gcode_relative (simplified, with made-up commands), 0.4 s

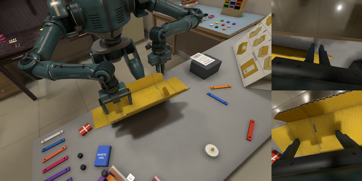R 479 -104 720, 1 0 -100, -2 100 0, 109. L 372 173 734, 12 1 -99, -3 100 0, 14. Base. Camera 873 -94 1198, -68 15 -72, 35 93 -14

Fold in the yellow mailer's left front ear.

T1 G91 G1 X0.0 Y0.0 Z0.0 A0.0 B0.0 C0.0 S110.0
T2 G91 G1 X54.1 Y-11.2 Z-3.1 A-0.2 B2.5 C0.0 S13.9
